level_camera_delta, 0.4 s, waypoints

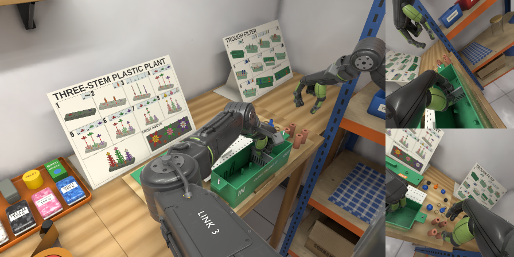R 353 431 697, 0 100 0, -54 0 84, 32, tips 15 23 125, 24 71 125, 6 70 126, -10 40 66, -22 39 59. L 212 543 600, 6 100 4, -74 7 -67, 0, tips 15 -40 124, 24 -55 125, 6 -55 125, -10 -43 56, -22 -42 51. Base. Camera 614, 0 60 80, 100 0 0

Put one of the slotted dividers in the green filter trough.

R500500500500500500501t500500500i500501500m500500500r500500500l500500500 L500507499500500500500t501493498i499505498m500504498r500500500l500500500 B500500500
